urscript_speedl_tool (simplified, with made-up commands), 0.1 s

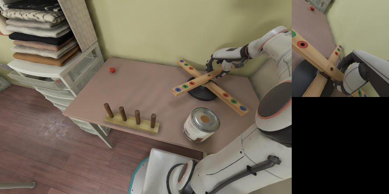R 424 437 543, 16 98 13, -48 -4 88, 37, tips 22 36 177, 34 93 178, 9 94 178, -14 61 79, -31 60 72. Camera 558, 0 78 63, 100 0 0

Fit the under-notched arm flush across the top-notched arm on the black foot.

speedl(in_tool([0.006, 0.004, 0.018, 0.00, 0.00, 0.00]), a=5)
rq_move(215)
set_thumb([0.000, 0.000, 0.000])
set_index([0.000, 0.000, 0.000])
set_middle([0.000, 0.000, 0.000])
set_ring([0.000, 0.000, 0.000])
set_little([0.000, 0.000, 0.000])
